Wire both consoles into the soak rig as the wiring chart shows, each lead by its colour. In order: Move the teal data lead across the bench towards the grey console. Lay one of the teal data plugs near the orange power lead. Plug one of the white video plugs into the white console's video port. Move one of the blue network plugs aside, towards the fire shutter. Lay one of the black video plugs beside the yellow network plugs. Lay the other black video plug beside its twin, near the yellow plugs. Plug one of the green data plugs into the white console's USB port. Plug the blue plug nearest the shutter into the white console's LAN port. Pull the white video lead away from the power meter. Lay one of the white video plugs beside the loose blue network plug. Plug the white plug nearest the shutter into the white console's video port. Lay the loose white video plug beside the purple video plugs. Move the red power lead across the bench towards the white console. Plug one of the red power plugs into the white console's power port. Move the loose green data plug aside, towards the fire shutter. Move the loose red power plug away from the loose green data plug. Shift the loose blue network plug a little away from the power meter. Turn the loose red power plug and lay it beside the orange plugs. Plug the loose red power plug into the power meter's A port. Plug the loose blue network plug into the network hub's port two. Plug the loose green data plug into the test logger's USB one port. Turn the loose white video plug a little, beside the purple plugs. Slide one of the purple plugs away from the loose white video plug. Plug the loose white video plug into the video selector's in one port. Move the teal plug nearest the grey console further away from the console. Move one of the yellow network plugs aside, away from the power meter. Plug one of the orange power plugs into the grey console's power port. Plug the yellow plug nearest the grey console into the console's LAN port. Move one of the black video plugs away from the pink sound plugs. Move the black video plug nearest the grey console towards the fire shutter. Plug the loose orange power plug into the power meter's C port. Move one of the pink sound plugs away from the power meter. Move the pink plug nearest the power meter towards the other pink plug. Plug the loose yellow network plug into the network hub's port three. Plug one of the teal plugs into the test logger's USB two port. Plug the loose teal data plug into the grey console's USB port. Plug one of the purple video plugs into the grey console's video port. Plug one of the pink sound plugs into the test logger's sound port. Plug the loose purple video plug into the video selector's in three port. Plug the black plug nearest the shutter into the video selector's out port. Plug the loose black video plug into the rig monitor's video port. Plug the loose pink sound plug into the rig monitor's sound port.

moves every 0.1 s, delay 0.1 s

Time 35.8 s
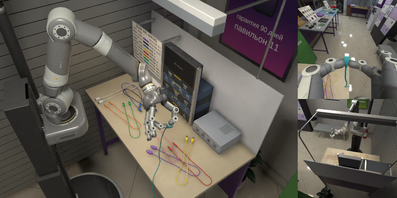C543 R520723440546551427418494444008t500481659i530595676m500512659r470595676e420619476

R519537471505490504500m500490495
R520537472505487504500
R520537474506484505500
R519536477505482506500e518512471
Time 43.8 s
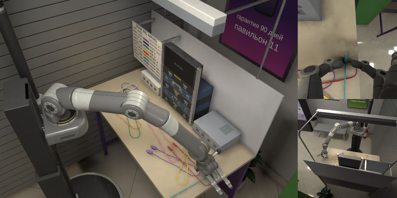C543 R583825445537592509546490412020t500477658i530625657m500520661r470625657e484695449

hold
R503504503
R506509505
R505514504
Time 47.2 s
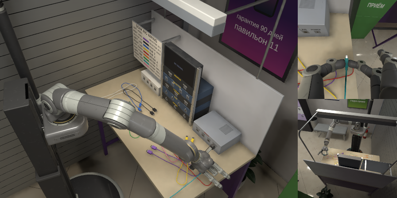C543 R580806444559578521544491410004t500483657i530597675m500510660r470607671e468683423

R491458496507499490500r500498501
R491458495507499490500t500508497r500496502
R491458496507499490500r500494503
R492458496506499491500
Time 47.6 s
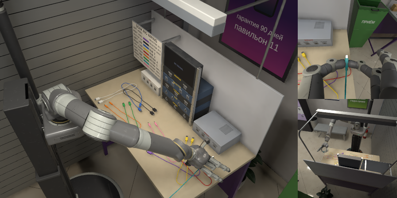C543 R576787443570566528543492410003t500484657i530595676m500510659r470606671e452680406

R492459496506499491500m500487493r500495503
R492459497506499491500r500495503
R492459496505499492500
R492458496505499493500r500498500
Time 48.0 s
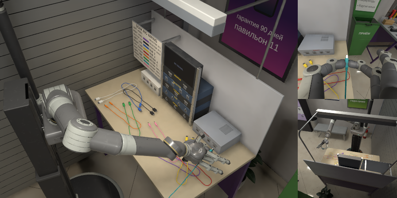C543 R573768441578554533542494410003t500484657i530595676m500511660r470599675e437681395

R492458497505499493500
R493458498505499493500r500499500
R494458498504499494500r500498501
R494458498504499494500
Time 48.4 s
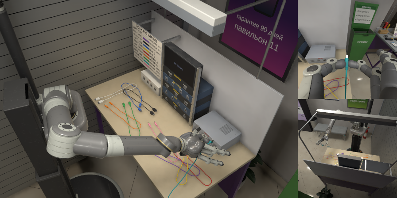C543 R569749440582543536543495410003t500484657i530595676m500511660r470597675e425680390

R494458499504499494500t500506497m500489494
R495458498504499495500m500488493
R496458499503499496500t500507496m500487493
R497458500503499496500t500506497m500489494
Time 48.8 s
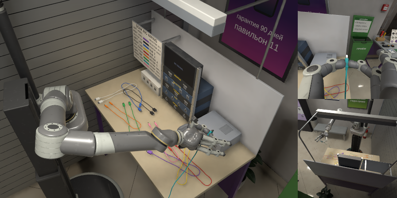C543 R567730439585534539543496410003t500484657i530595676m500511660r470595676e416677388

R497458501502499496500t500503499i500499500m500493497r500499500
R499458501502498496500m500494498
R501457503502498496500m500494497
R503458504502499497500e497490504
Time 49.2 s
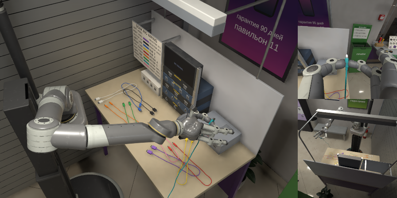C543 R565711439586528542544497410004t500484658i530594677m500511660r470594677e411671390

R506459506502499498500r500501500e501487507
R511460510501499498500
R517464515501499498500
R524472519501499499500
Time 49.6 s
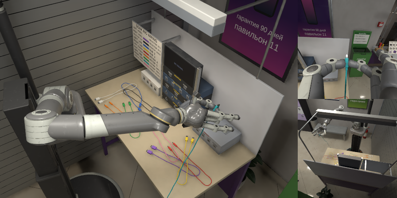C543 R568692442587524544546497411004t500484658i530594676m500511661r470595676e412664394

R528480521500498500500
R530488522499498501500
R530494522498498502500i500501500m500493496
R525498519498498501500t500504497m500492495
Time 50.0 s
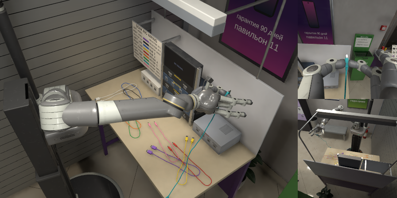C543 R580683451585525546549498413004t500484658i530594676m500511661r470595676e424658401

R518500514499499501500t500505497m500490494
R509501506t500506497m500489494
Rt500507496m500488493
Rt500504498i500499500m500492496r500499500
